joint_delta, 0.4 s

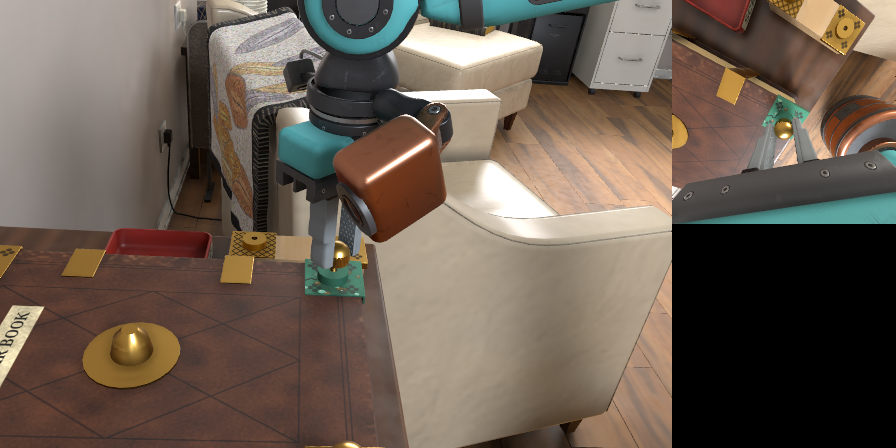R joints 32 13 94 0 73 -139, 673 -380 868, 0 0 -100, -95 -30 0, 24. Camera 912 36 1184, -42 -74 -52, -89 45 8

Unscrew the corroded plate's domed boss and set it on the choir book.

R479520467501515623476
